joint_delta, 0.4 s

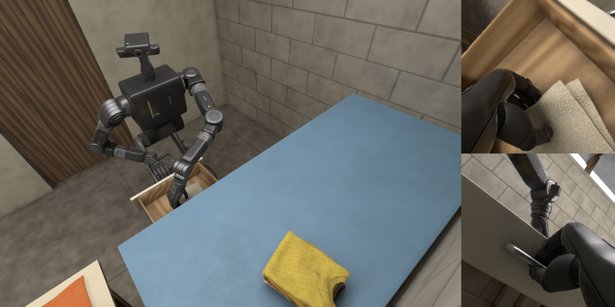R joints -29 28 -36 117 -121 -52 120, 304 -150 711, 88 -1 -47, 47 2 88, 0, tips 14 42 123, 20 51 124, 4 48 124, -13 52 122, -29 56 110. L joints 80 -9 -90 57 84 -62 -30, 470 -172 705, 2 24 -97, 7 97 24, 32, tips 15 -20 125, 21 -69 125, 4 -67 125, -12 -68 122, -27 -69 109. Torso joints 195. Base. Camera 1264 -354 1712, -61 39 -69, 61 79 -9

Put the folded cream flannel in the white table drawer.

R500500499500501498504501t503524489i500489495m500497498r501497498l502495499 L507492492493497482507484t500491500i500508500m500508500r500508500l500508500 B500500500
